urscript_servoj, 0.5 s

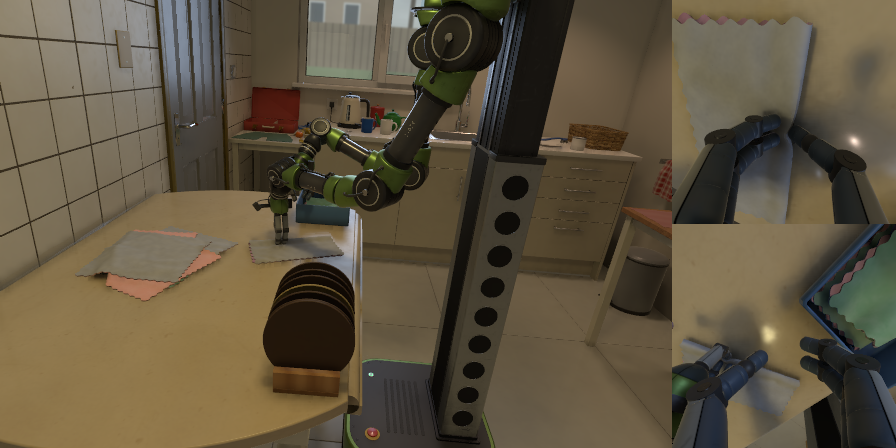R joints 17 -5 118 39 -92 121, 458 -257 899, 4 3 -100, -64 -77 -5, 35, tips 0 -26 145, 12 26 146, -12 25 146. L joints -36 20 72 17 -66 145, 501 -107 795, -7 16 -99, 38 -91 -17, 8, tips 0 13 145, 12 -12 146, -12 -11 146. Torso joints 656. Base. Camera 273 1120 1342, 4 -93 -36, -100 -6 6
servoj([0.2937, -0.0845, 2.0523, 0.6748, -1.6003, 2.1203]) # right
rq_move(185) # right
set_thumb([0.000, -0.026, 0.145]) # right
set_index([0.012, 0.026, 0.146]) # right
set_middle([-0.012, 0.025, 0.146]) # right
servoj([-0.6296, 0.3433, 1.2494, 0.2934, -1.1493, 2.5321]) # left
rq_move(239) # left
set_thumb([0.000, 0.013, 0.145]) # left
set_index([0.012, -0.012, 0.146]) # left
set_middle([-0.012, -0.011, 0.146]) # left
set_torso([0.656])
set_base([0.000, 0.000, 0.0000])

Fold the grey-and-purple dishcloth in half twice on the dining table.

servoj([0.2957, -0.2178, 2.1437, 0.7846, -1.8013, 1.8483]) # right
rq_move(182) # right
set_thumb([0.000, -0.027, 0.145]) # right
set_middle([-0.012, 0.026, 0.146]) # right
servoj([-0.6293, 0.3439, 1.2476, 0.2936, -1.1483, 2.5312]) # left
rq_move(238) # left
